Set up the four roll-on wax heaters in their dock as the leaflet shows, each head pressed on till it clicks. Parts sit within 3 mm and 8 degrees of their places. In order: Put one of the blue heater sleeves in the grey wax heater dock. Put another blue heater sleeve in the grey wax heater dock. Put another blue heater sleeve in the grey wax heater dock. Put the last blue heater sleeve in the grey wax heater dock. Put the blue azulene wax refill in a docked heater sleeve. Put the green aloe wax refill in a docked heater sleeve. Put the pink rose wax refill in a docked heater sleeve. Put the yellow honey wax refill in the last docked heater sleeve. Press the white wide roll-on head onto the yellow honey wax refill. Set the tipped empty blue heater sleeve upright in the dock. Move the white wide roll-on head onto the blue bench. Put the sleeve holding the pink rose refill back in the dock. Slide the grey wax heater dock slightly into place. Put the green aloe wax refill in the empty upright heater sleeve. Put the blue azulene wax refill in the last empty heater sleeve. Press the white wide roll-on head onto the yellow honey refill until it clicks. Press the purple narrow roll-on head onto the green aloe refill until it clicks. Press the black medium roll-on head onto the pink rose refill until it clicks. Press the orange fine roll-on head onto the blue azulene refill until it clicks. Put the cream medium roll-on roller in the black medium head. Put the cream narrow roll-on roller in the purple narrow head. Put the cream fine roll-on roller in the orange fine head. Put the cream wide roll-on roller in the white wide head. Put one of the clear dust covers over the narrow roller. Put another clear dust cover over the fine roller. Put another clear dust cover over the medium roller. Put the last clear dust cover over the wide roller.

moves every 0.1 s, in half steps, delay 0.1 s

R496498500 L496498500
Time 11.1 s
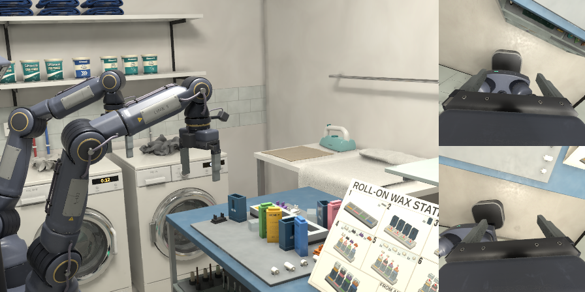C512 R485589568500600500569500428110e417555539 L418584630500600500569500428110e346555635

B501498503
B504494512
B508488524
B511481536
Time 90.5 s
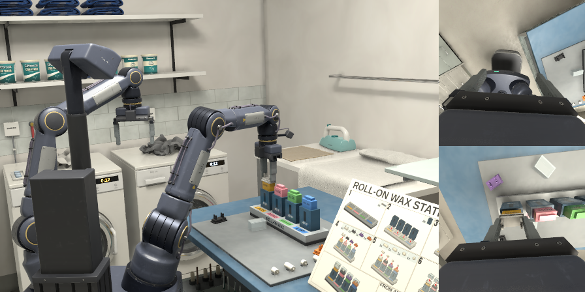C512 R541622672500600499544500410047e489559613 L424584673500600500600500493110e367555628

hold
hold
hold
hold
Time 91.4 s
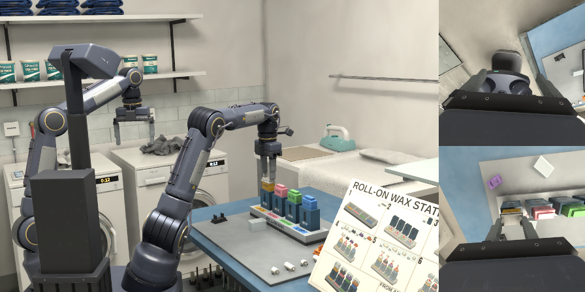C512 R540617672500600499544500410043e489559613 L424584673500600500600500493110e367556628

R459456492500496500500
R431472490500494500500
R405496488500492502490
R387516491502490506500
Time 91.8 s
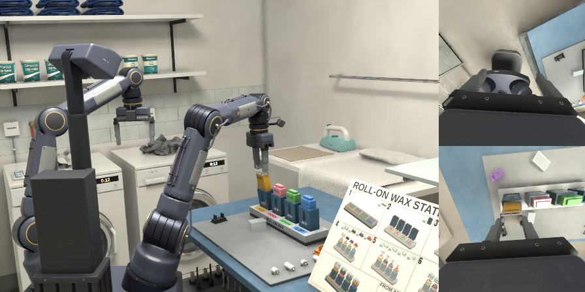C512 R530611669504600498546496411043e485556604 L424584673500600500600500493110e367555628

R381542495505486510500
R388564497505484510500
R392576500505482512500
R396590510507480514500
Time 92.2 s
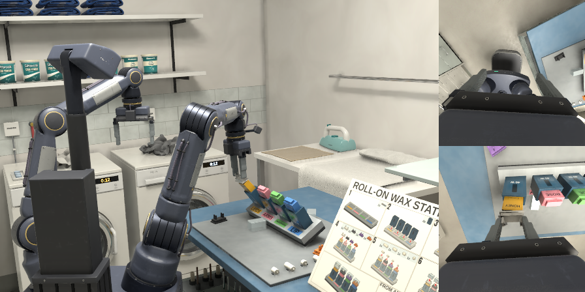C512 R512617664506600496548494412043e484554594 L424584672500600500600500493110e367555628

R409606521509480514500
R439608512506484508500
R466592498502490504500
R482568493
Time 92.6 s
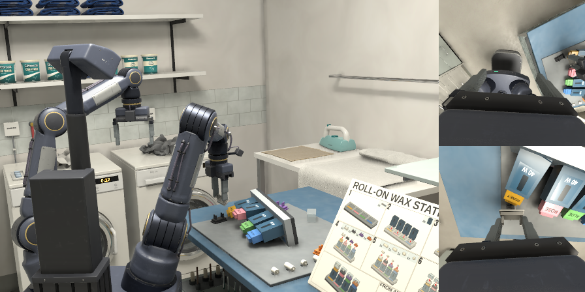C512 R496638667500600499558499418043e484555593 L424584673500600500600500494110e367556628

R492544494
R496528496
hold
R498524496
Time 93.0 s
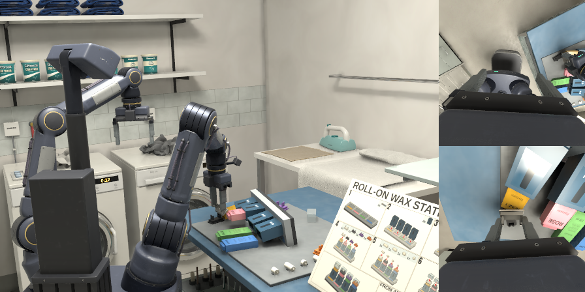C512 R495644666501600501558500419043e484554595 L424584673500600500600500493110e367555628

hold
hold
hold
R496514496
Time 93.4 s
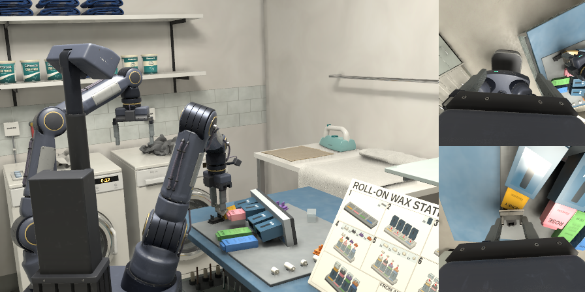C512 R495644666500600501558501419043e484554595 L424584673500600500600500494110e367555628

R492510496496496502500
R486518495496494502500
R477532491496492502500
R477540491
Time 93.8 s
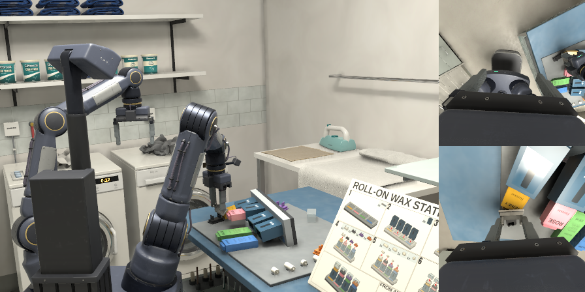C512 R494644666502600501560500420043e484554594 L424584673500600500600500493110e367555628

R480546493
hold
hold
hold
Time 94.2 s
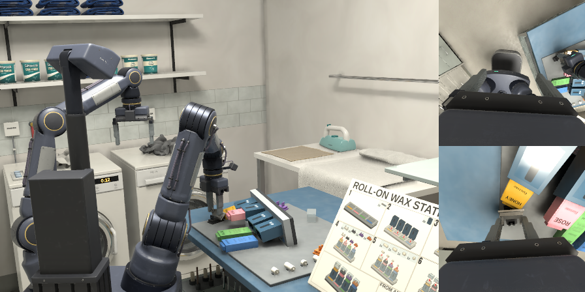C512 R492648665501600498561498421043e484554597 L424584673500600500600500494110e367556628

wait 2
R498522502
R498530502
R498542504502496504500
R498556504504496504500
R500562504
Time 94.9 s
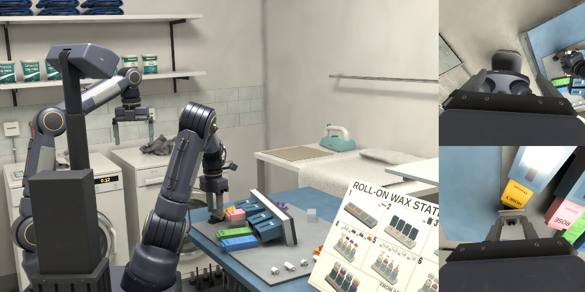C512 R492648665502600499562498421043e484554597 L423584672500600500600500493110e367555628

R504502504498500502500
hold
hold
hold
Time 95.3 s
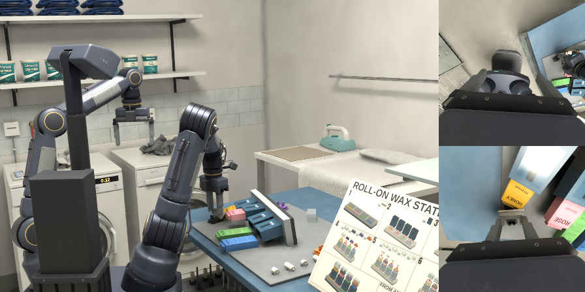C512 R492648665501600497561497421043e484555597 L424584673500600500600500494110e367556628

hold
hold
hold
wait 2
R502502502502498498510
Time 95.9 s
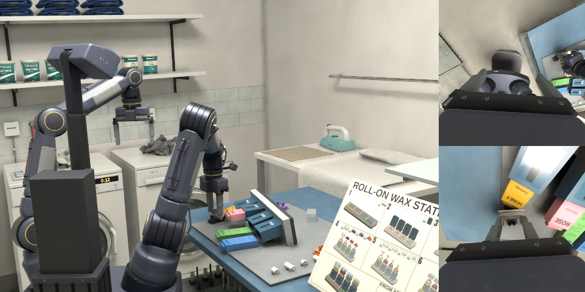C512 R492648665501600497561497421043e484554597 L424584673500600500600500493110e367556628

R502502502502498498505
hold
R502504502502500500500
R502502500
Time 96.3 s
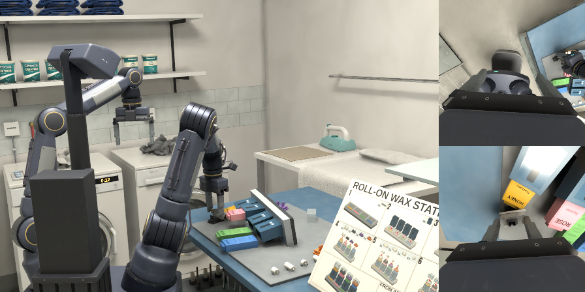C512 R492648665502600497561497421048e484554597 L424584673500600500600500493110e367556628

hold
hold
hold
hold
R500494502502498500488
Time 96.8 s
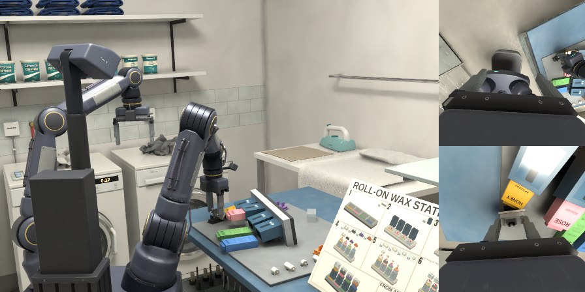C512 R492648665501600498561497421048e484554597 L424584673500600500600500493110e367556628

R500486502
R498478500504498500500
R498474500504498502500
R498490500504498502500
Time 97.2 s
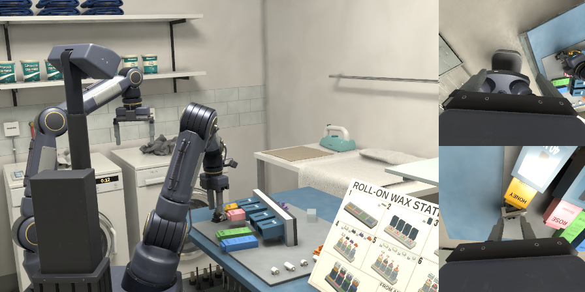C512 R492645666501600500562499422036e484554595 L424584673500600500600500494110e367556628

R498510500
R498518498
R500514498
R500508498
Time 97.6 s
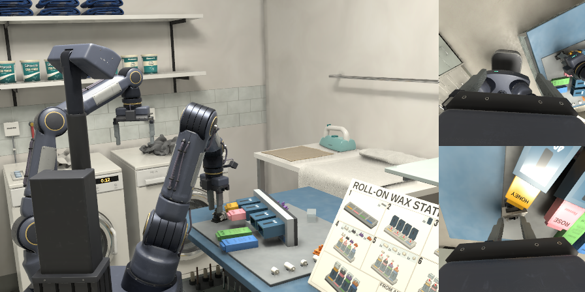C512 R492647666500600501563500422036e484554595 L424584673500600500600500493110e367556628

R498502498
hold
hold
hold
R500488500502498500500
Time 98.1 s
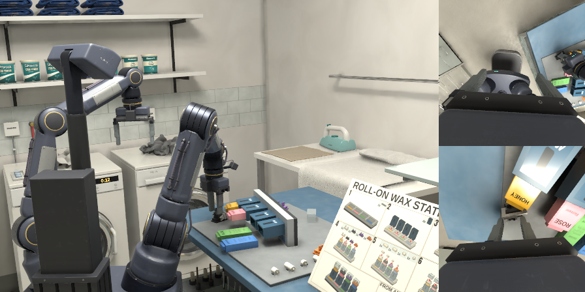C512 R492648666501600501563500422036e484554596 L424584673500600500600500493110e367556628

R502480502502494500500
R509484510500490500500
R515498515498488500500
R513510511
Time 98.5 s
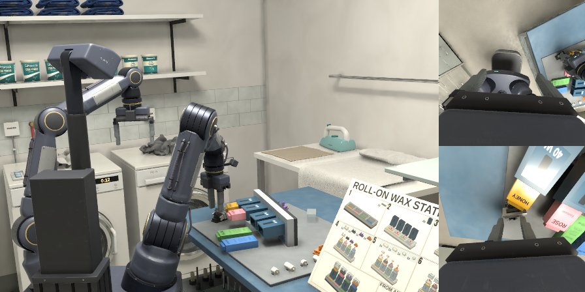C512 R494645668500600501567500426036e484554597 L424584673500600500600500493110e367556628

R504514504
R498510498
hold
hold
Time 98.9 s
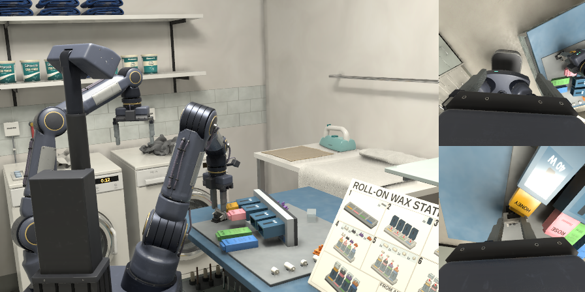C512 R495646668501600500568500427036e484554598 L424584673500600500600500493110e367555628

hold
hold
R496516500
R496526500
R496542500502498502500
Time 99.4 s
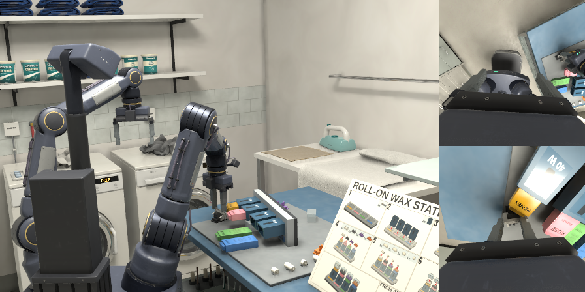C512 R495646668501600500568499427036e484554599 L424584673500600500600500493110e367556628

R494556502502498504500
R492562504
R502502504500500500500
hold
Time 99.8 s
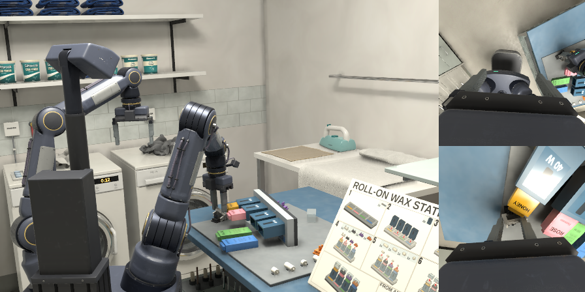C512 R496647668503600499568497427037e484554599 L423584672500600500600500493110e367555628

hold
hold
hold
R496504500502500502483
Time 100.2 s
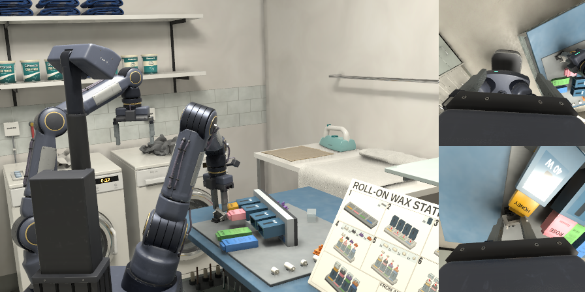C512 R496647669504600499568497427036e484555599 L424584673500600500600500494110e367556628

hold
hold
hold
hold
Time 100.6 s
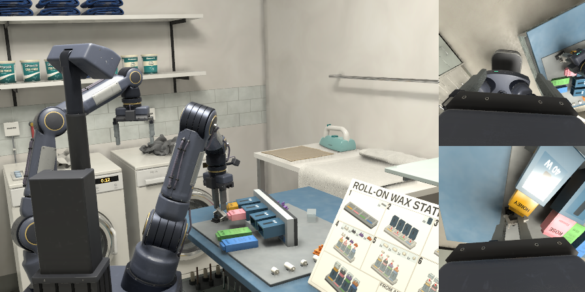C512 R496646669503600500568497427023e484554599 L424584673500600500600500493110e367555628

hold
hold
R498512496500500502507
hold
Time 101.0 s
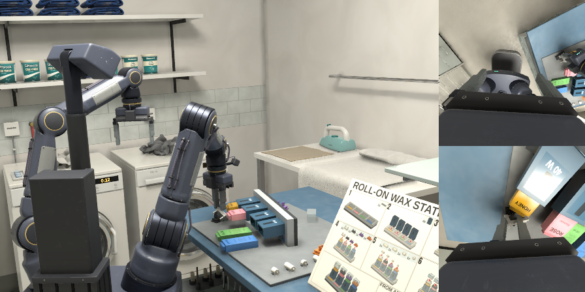C512 R496646669503600500568498427022e484554599 L424584673500600500600500494110e367556628

hold
hold
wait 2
R500512496500500500514
hold
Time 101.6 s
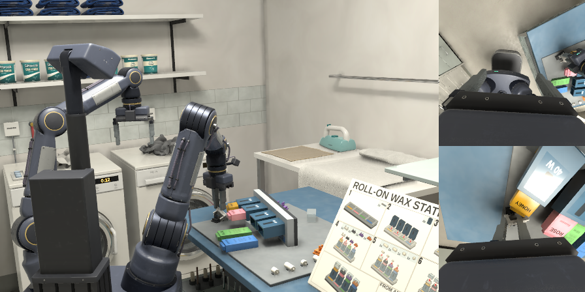C512 R496646669503600500569498427029e484554599 L424584673500600500600500493110e367556628

hold
R498510498
hold
hold
R496500498502500502500
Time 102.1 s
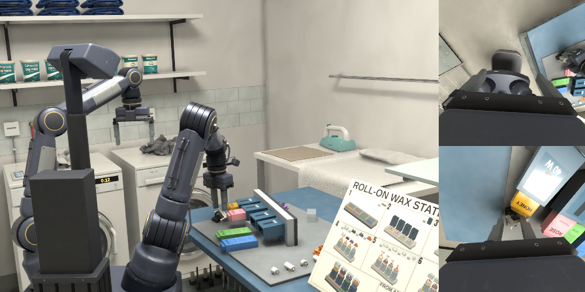C512 R496646669503600499569497427036e484555599 L424584673500600500600500493110e367556628

R494492498502500504500
R492494496504500506500
R490502497504500506500
R492510496502500504500
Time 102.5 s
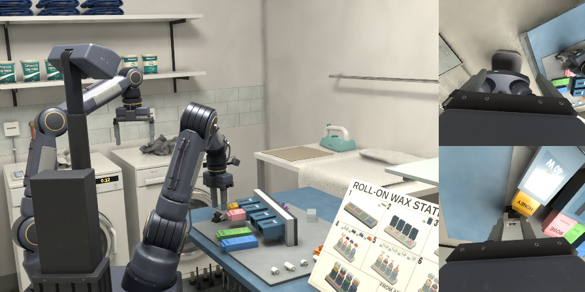C512 R495645669500600501569500427036e484554597 L424584673500600500600500494110e367556628

R496514498
R496512498
R496512498
hold
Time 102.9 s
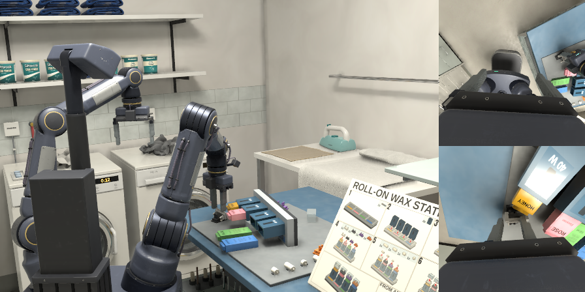C512 R495646669500600501569501427036e484554598 L424584673500600500600500493110e367555628

hold
hold
R496520498500502502500
R496528496
R496544496498504504500
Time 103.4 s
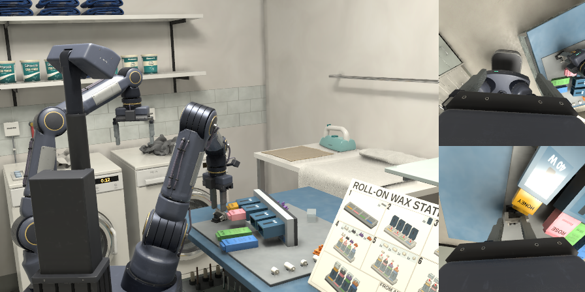C512 R495646668501600501568500427037e484554598 L424584673500600500600500493110e367555628

R496560496498506504500
R494568498498506506500
R500502504500500502500
R493496512
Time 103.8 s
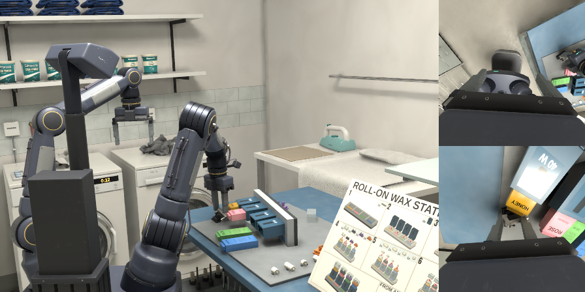C512 R496647667503600497566496425036e484555600 L424584672500600500600500493110e367556628

hold
hold
hold
hold
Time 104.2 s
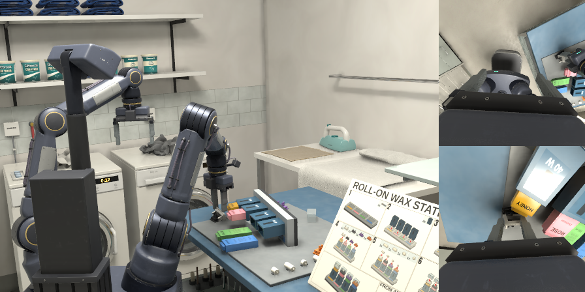C512 R496647669502600499566498425036e484555599 L424584673500600500600500494110e367556628

hold
R498500498502500500483
hold
hold
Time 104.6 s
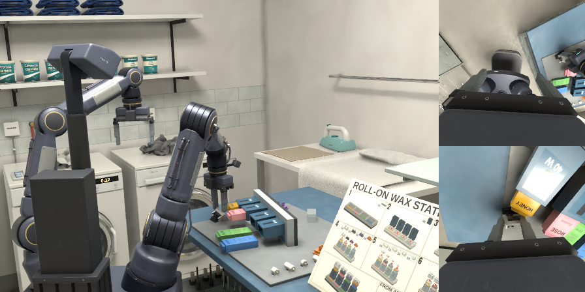C512 R496647669502600500566498425036e484555599 L424584673500600500600500493110e367556628

hold
hold
hold
hold
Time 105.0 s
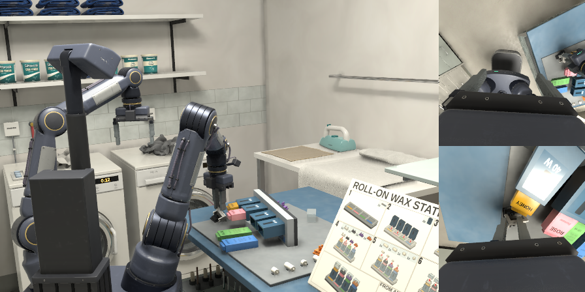C512 R496646669502600500567498425022e484554599 L424584673500600500600500494110e367555628

hold
R498504498500500500512
R498502498
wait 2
R498500498
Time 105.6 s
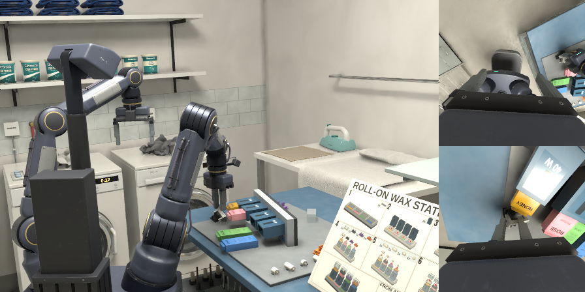C512 R496646669502600499567498425033e484555599 L424584673500600500600500494110e367556628

hold
hold
hold
R498494498 L498496498
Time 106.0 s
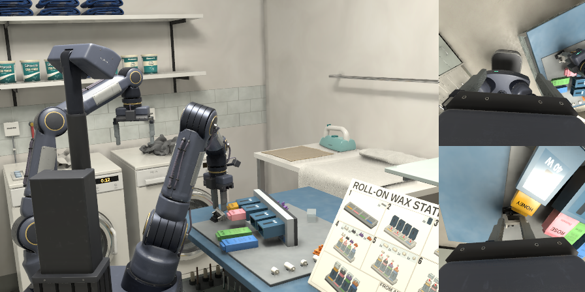C512 R496646669502600500567498425034e484555599 L424584673500600500600500493110e367556628

R500486498e500486502 L498488498e500486500
R500472498e500470502 L498474498e498470500
R498460498e500460502 L498460498e498458500
R498452498e500458500 L498452498e502458502
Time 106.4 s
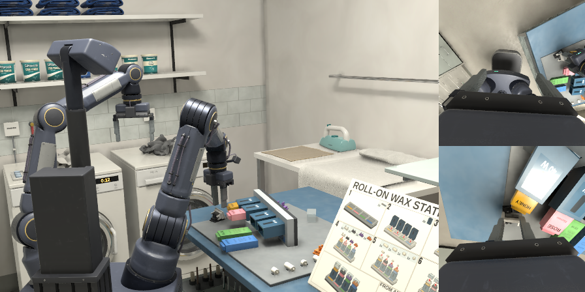C512 R496641669502600500567499425034e484549598 L424578673500600500600500494110e367550628

R498446498e500458498 L498448498e506460502
R498450498e500458498 L498450498e504458502
R498458498e500458502 L498458496e500458500
R498458498e500458504 L498460498e498458500
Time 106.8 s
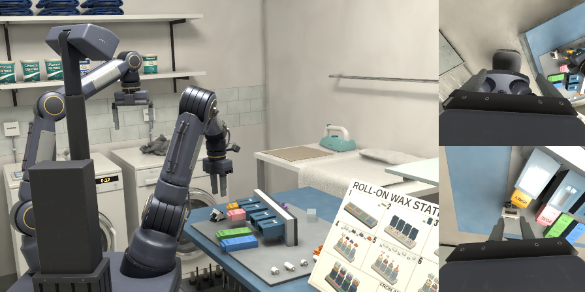C512 R496630669502600500567498425034e484540598 L424568673500600500600500493110e368541628

R498454498e500458502 L498456498e500458502
R498456498e500458502 L496456498e500458502
R498458498e500458502 L496458498e500458500
R498460498e500460502 L498460498e500460500
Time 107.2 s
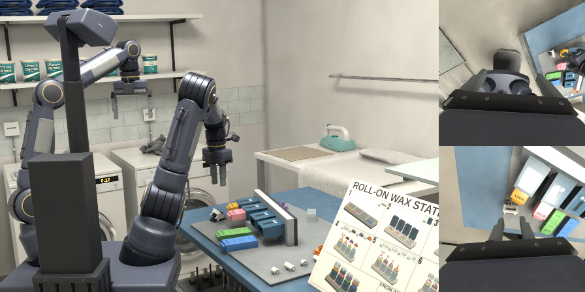C512 R496621669502600500567498425034e484531598 L424559673500600500600500494110e368532629

R498458498e500458502 L498458498e500460500
R498456498e500458502 L498458496e500458500
R498458498e500460502 L498460496e500458500
R498466498e500458506 L498466498e496458498
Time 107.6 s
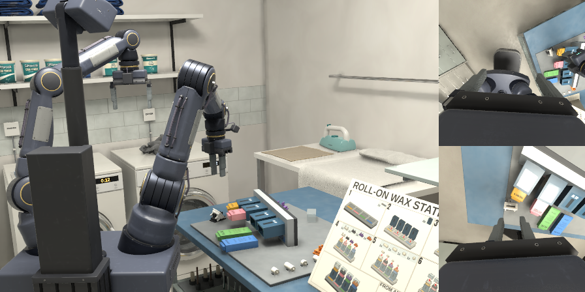C512 R496612669502600500567498425034e484522598 L424550673500600500600500493110e368523628

R498478498e500466508 L498478498e494466498
hold
hold
hold
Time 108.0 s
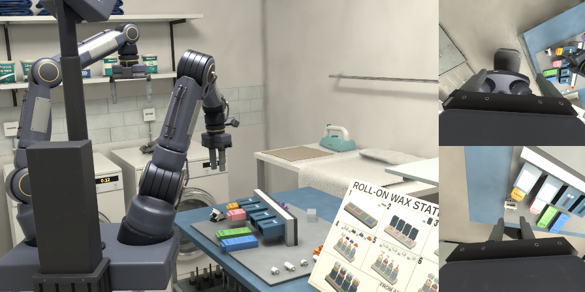C512 R496610669502600499567498425034e484518599 L424548673500600500600500494110e367519628

hold
hold
R506496502
R520496507500500500526
R541504516500498500500
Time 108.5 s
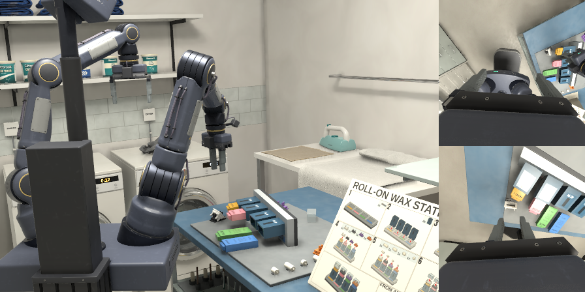C512 R497610669502600500567498425034e484518600 L424547673500600500600500493110e367519628

R560514525500496500500
R578522531500494500500
R586528535500492500500
R590534537502492500500
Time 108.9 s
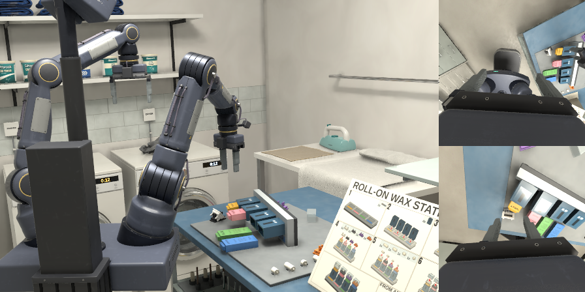C512 R512613675501600499569498428060e486521612 L424547673500600500600500493110e367519628

R588538537502492500500
R588542535502490500500
R582544533500490500500
R580548533500492500500
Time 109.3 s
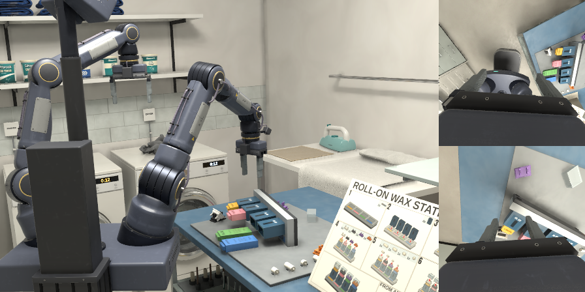C512 R531622684500600500574499433060e493530627 L424547673500600500600500493110e367519628

R578554533502492500500
R572560530502492500500
R562564524502492500500
R543564517
